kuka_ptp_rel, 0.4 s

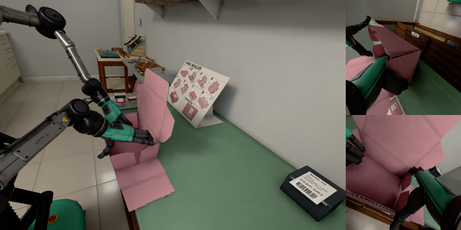R joints 25 40 -55 116 1 -71 63, 454 -109 65, 14 -1 -99, 99 1 14, 96, tips 15 -37 106, 21 130 107, 4 131 108, -12 131 104, -31 125 83. L joints 88 42 -129 102 9 -19 11, 490 110 27, 70 13 -70, 8 96 26, 34, tips 12 -28 122, 21 -75 125, 2 -79 125, -13 -73 121, -27 -77 109. Torso joints 317. Base. Camera 375 -544 457, 43 76 -49, 89 -44 9

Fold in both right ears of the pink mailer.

R: PTP_REL {A1 0.60, A2 0.01, A3 0.50, A4 -0.62, A5 2.85, A6 -0.45, A7 -1.27}
L: GRIP(19.0)
